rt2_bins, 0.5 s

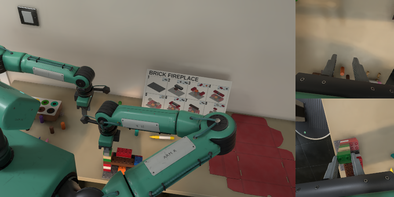R 381 -130 148, 0 0 -100, 96 29 0, 30. L 529 61 129, 0 1 -100, -96 -29 0, 39. Base. Camera -157 -418 1012, 70 20 -68, 37 -92 11

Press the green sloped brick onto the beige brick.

0 128 129 122 128 128 128 207 128 128 128 128 128 128 164 128 128 128
